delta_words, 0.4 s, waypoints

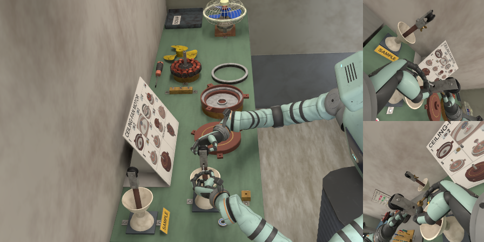R -5 1030 1195, -10 -5 -99, -96 25 8, 16, tips 14 20 90, 14 59 91, 5 38 52. L -11 1031 1102, 7 -11 99, 86 -50 -11, 3, tips 16 -27 90, 17 -48 92, 5 -38 53. Base. Camera 1224, -5 60 80, 100 8 0

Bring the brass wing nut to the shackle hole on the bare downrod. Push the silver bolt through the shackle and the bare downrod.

R right 0 tipaway 0 close 14t501508498i501492497m500500500 L down 1 away 5 tipaway 2 cw 2 close 3t501492496i500508495m500500500 B499500500
